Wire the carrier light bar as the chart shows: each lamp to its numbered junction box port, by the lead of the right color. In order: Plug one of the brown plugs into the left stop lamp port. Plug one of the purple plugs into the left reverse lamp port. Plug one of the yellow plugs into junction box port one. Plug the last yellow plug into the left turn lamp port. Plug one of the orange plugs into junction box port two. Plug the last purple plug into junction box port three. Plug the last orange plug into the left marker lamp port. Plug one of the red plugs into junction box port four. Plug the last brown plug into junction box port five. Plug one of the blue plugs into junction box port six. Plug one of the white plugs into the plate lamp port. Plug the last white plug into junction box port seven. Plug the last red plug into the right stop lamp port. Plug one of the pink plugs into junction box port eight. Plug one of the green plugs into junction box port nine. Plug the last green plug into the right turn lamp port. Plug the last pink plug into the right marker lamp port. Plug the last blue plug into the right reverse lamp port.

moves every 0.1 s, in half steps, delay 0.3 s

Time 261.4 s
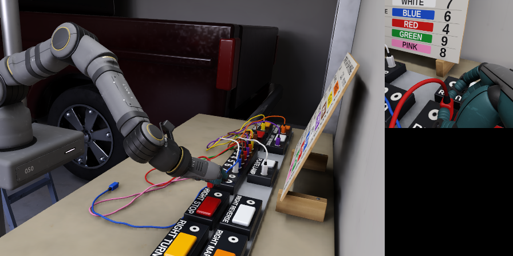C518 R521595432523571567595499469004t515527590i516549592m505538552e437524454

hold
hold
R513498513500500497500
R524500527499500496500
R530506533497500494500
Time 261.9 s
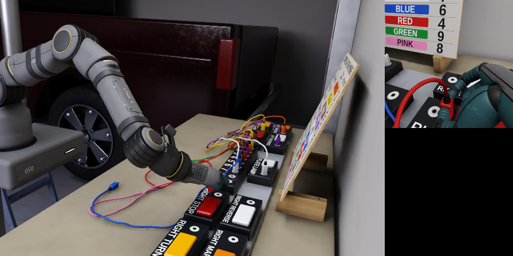C518 R521597432524570567594500466004t515527590i516549592m505538552e438525454

R527512530496500493500
R517512520
R508510509
R503510503
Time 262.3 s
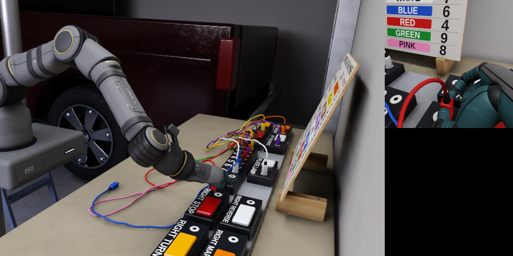C518 R524597435525570567594499466004t515527590i516549592m505538552e438525455

R501510499
R501510499
R501508499
R501508499t501509496i501491495m500500501
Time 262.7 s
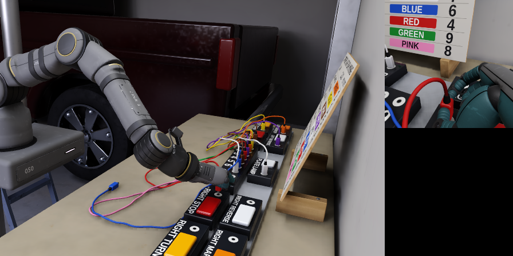C518 R526599437527571566594496466004t515527590i516549592m505538552e439526456

Rt501511495i501489494
Rt501513494i502488493
R500506500t501515493i503486492
R500508500t501517491i503485490
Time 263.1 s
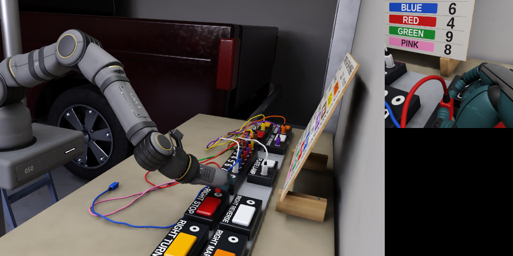C518 R526600437527570566594496466004t516527590i516549591m505538552e439527456

R500512500t501519490i504483489
R500514500
R500516500
R499518499
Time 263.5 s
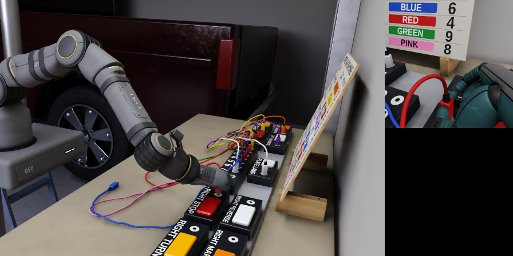C518 R526601437527570566594496466004t516527590i515549591m505538553e439527456

R499520499
R499522499
R500524500
R500524500e507514504
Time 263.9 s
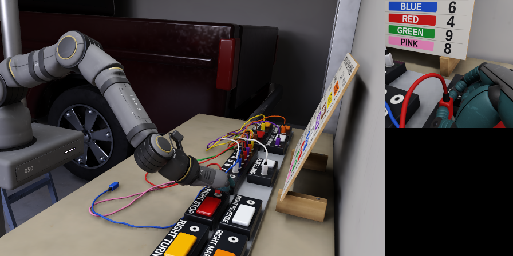C518 R526601437527570566594495466004t517527590i515549591m505538553e440528455

R500524500
R500522500
R500522500
hold
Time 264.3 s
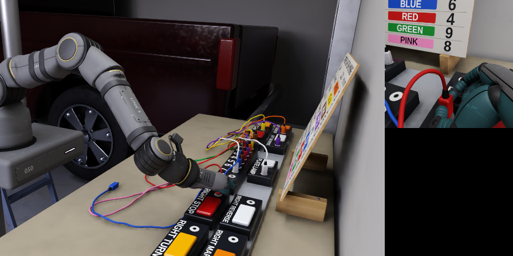C518 R526603437527570566594495466004t518527590i515549591m505538553e440529455

hold
hold
hold
R500508500t499510495i502491495
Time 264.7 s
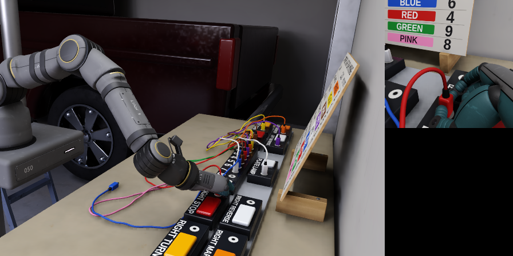C518 R526604437528570566594495466004t519527590i515549591m505538553e441530455

R500500500t500499500i500499500
R500496500i500501500
R500494500t499498500i499502500
Rt500498500i500503500
R499494496t500497501i500503500
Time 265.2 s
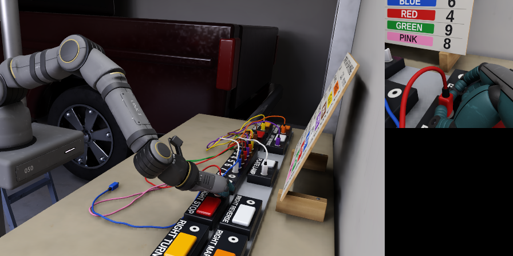C518 R526604436527570566594496466005t519526590i516549591m505538553e441530456

R492488483t500496500i500504500
R485478465t498498500i499504500m500499503
R475460438t497500500m500498506
R466440415t497501500i499502500m500498506
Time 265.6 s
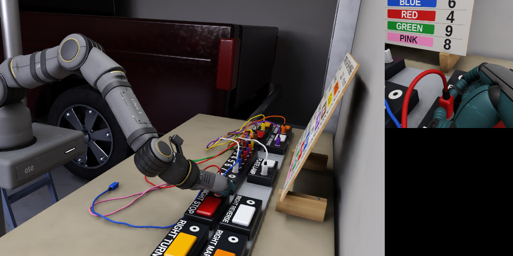C518 R526603436527570566594496466009t519523591i515552591m505538553e440529456

R464414409m500499506
R464394415500498500500t498500500
R472374438496494499500
R479366462489486494500m500500502
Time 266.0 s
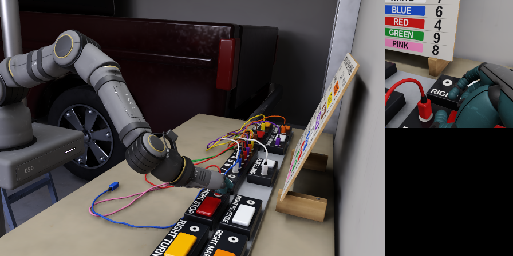C518 R523597427527571565594496465011t516522591i514556591m505536559e439528453

R487388496476466487500
R491420525463446480500
R496456549453432473500
R497478565449424466500
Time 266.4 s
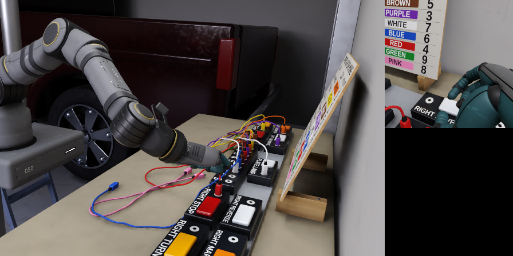C518 R518578418526572564595493469011t514522591i514556591m505536562e434521450

R498488578448420462500
R498494583449418457500
R498498589452418455500
R495502592454418453500
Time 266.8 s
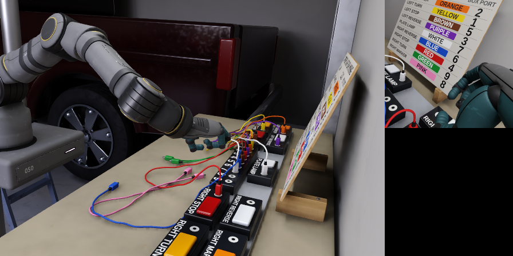C518 R517571425516584552597477507011t514522591i514556591m505536563e433519450

R495506595456418450500
R495508595459418447500
R495512595463418446500
R495514595465418445500
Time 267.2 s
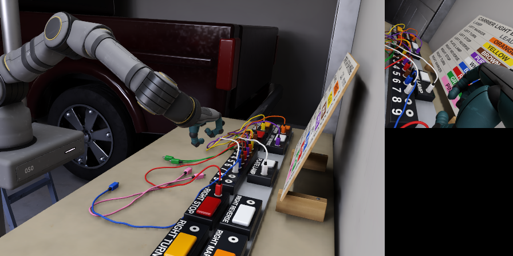C518 R517571438518592535576464555011t514522591i514556591m505536563e434518454

R495518595469418443500
R494524593472418440500
R494528590476418439500
R494534585479420439500
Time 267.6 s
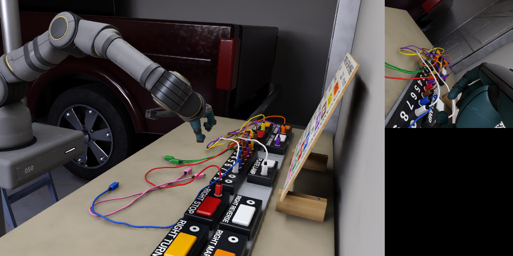C518 R517573452531591526533464587011t514522591i514556591m505536563e435518458

R495536575485426442500
R495540564488434448500
R496548552492442455500
R496560544495450460500
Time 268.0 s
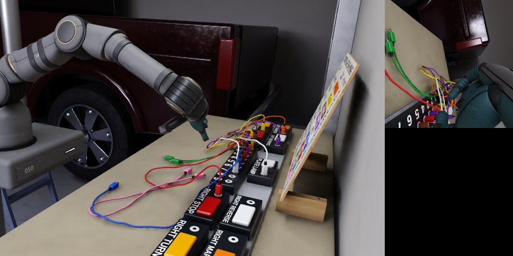C518 R517578467547583531482474595011t514522591i514556591m505536563e437519462

R496586533497464472500
R497608523499476482500
R497614511
R499600504
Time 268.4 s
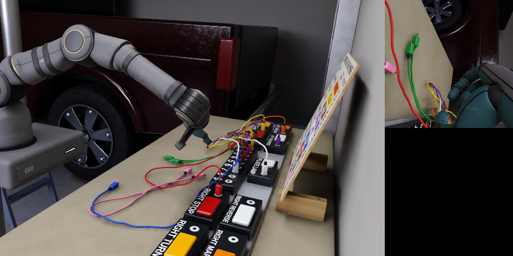C518 R517585476554572543449488585011t514522591i514556591m505536563e440524464

R499568501
R500536500
hold
hold
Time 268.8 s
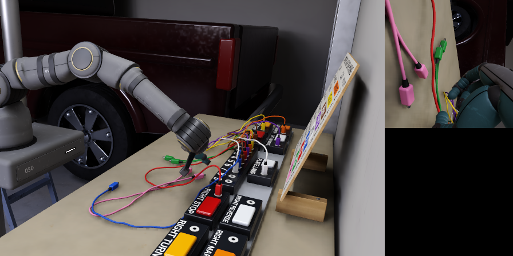C518 R517602478555569547442491581011t514522591i514556591m505536563e444534463

hold
hold
R494510494500508500500
R490522490499516501500
R489534489499520501500
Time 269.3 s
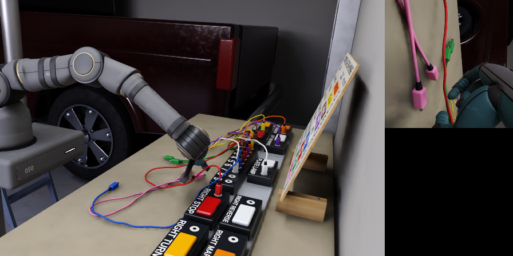C518 R517605478555569547442491581011t514522591i514556591m505536563e444537463

R492540491499518501500
R496538496
R497534497
R499524499
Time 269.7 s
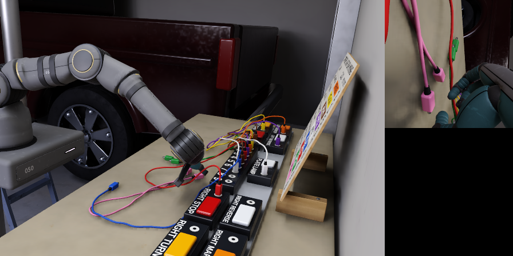C518 R516608477558570542448491585011t514522591i514556591m505536563e444535463

hold
hold
hold
hold
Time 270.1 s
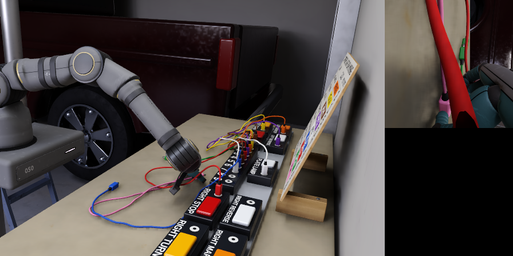C518 R516613476559570540451491587011t514522591i514556591m505536563e444536463

Rt500505500i500495501
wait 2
Ri501494500
Ri501494499
Rt500500499i501496498
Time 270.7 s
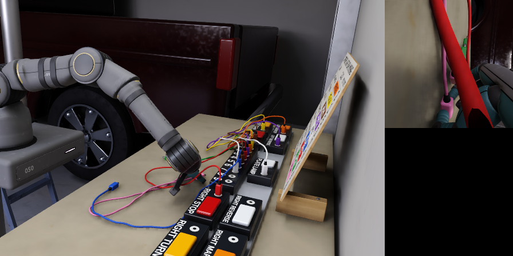C518 R516614477559570540451491587007t514525591i515553592m505536563e444537463

Rt501508495i502491494m500500498
Rt502515491i503486490m500500497
Rt502517490i503485489
Rt502518490i503483488m500500497
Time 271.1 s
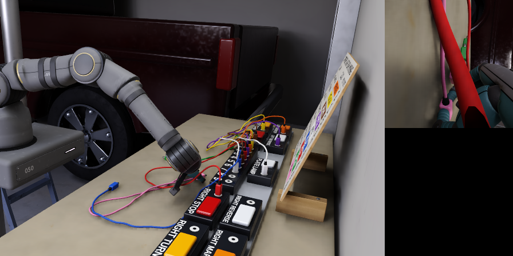C518 R516614477559570540451491587004t514526591i515549593m505536563e444537463

Rt503519490m500500497
hold
Ri503482488m500500497
hold
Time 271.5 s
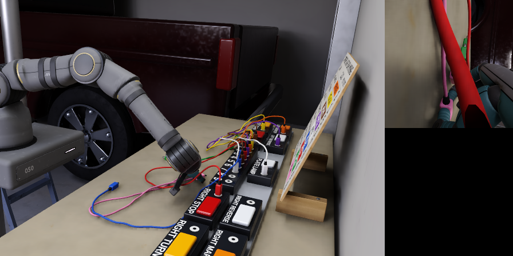C518 R516614477559570540451491587003t515527590i516549592m506536559e444537463

hold
R499478499m500500498
R499454499
R499416499
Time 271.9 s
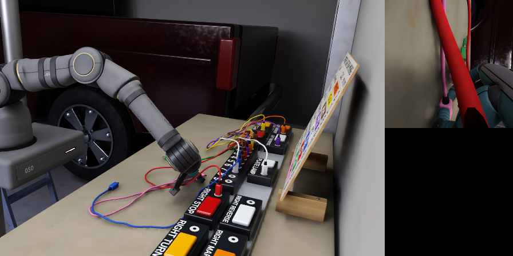C518 R516614476559570540451491587003t515527590i516549592m506536556e444537463

R499390499501502501500m500501499
R503370497503510508500
R506366494503518517500
R509378492507530530500
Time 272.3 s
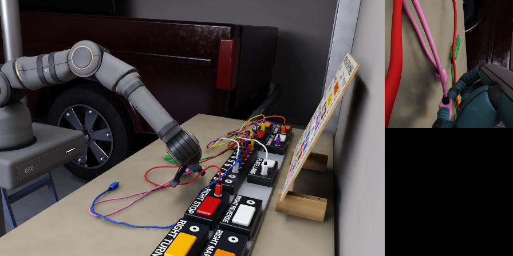C518 R516606477559570540451491587003t515527590i516549592m506536554e443533464

R513394487510542541500
R518410485514554551500
R523422480518564558500
R527434476521570564500
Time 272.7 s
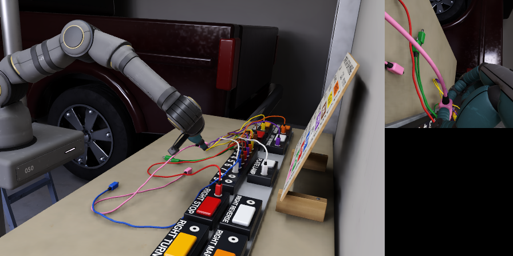C518 R516587476556575535462485591003t515527590i516549592m506537553e439522465

R530446473525572565500
R531460472528572565500
R534472469531574565500
R534486469534574565500
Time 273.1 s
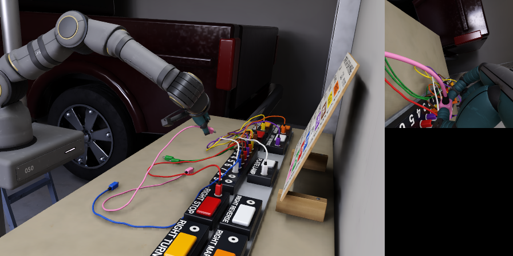C518 R519575472541587527501471596003t515527591i516549592m506537553e436517466

R534496466535574564500
R533506468538574561500
R533516468539574560500
R533528470541572555500
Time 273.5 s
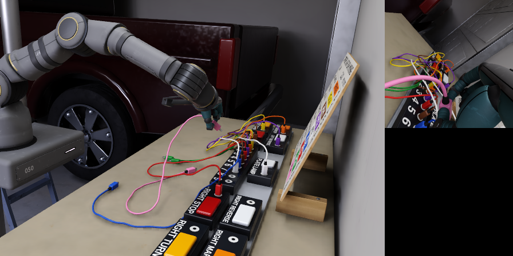C518 R524571468520593530548464580003t515527591i516549592m506537553e436518465

R530538470541570553500
R527544473539564548500
R521548476537558543500
R517552480532552536500
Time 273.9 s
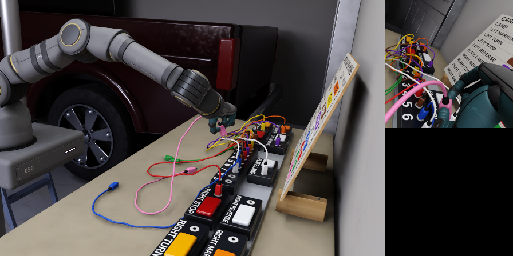C518 R528574464505589545584472547003t515527591i516549592m506537553e438521463

R516554485530546530500
R513564487527540527500
R511574489525536523500
R509578489520528517500
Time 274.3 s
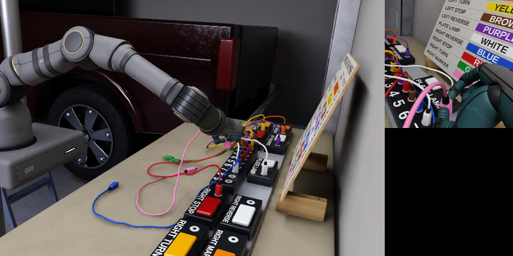C518 R532581461502580561598486514003t515527591i516549592m506537553e440525462

R506572492514520511500
R503552494
hold
hold
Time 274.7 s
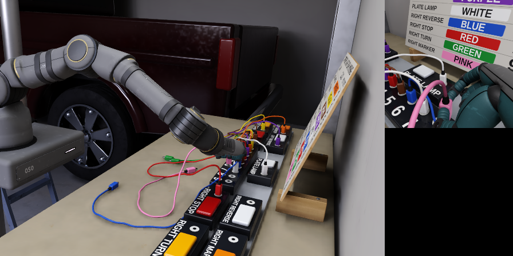C518 R534592459505571570600498495003t515527591i516549592m506537553e442530461

hold
hold
hold
R507498504
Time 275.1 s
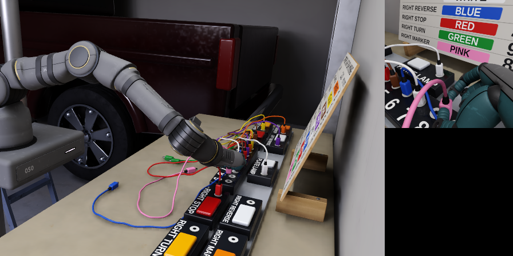C518 R534597459506570571600500491003t515527591i516549592m506537553e443534461

R514498511499500499500
R521498518497500497500
R524500521496500496500
R521504518496500496500
R517508514497500494500
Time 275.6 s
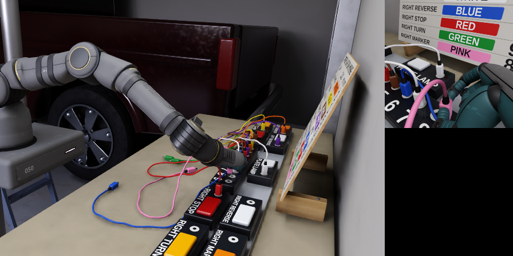C518 R535597460507570571600500491003t515527591i516549592m506537553e443534461

R511508509
R504506504499500496500
R486504508
R470504515
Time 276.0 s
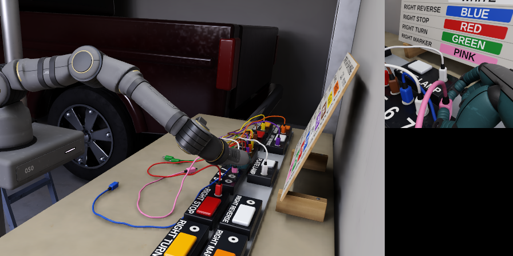C518 R539598463508571569600497491003t515527591i516549592m506537553e444536462

R462500521
R465500518
R474498511
hold
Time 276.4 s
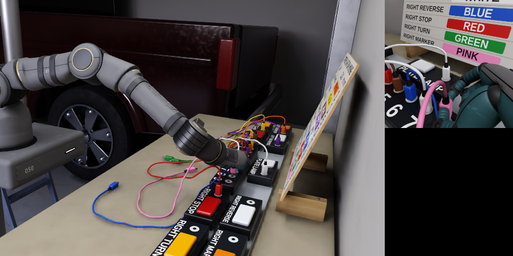C518 R537599464509572569600496491003t515527591i516549592m506537553e444535463

R504498496
R517500489
R524500485
R523500486
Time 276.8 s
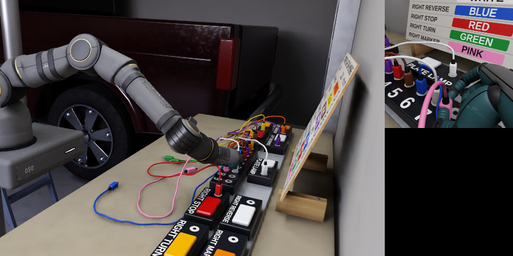C518 R533599466509572569600495491003t515527591i516549592m506537553e442530465

R516498490
hold
R504502496
R503506497
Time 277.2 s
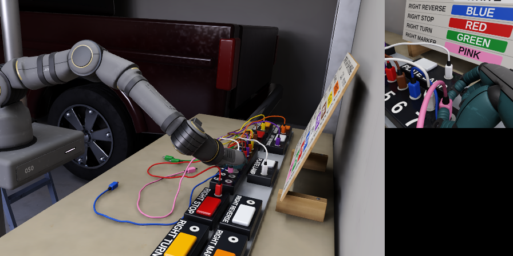C518 R537599465509572569600496492003t515527591i516549592m506537553e443533464

R501508499
R501510499
R501510499
R500512500
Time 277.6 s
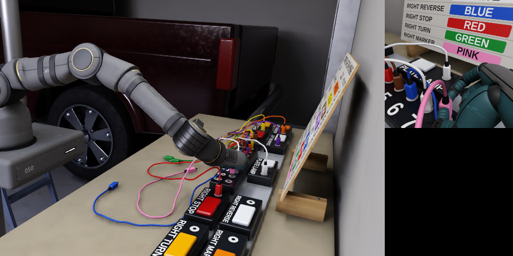C518 R537599464509572569600496491003t515527591i516549592m506537553e444535463

R500514500
R500516500
R500518500
R500518500
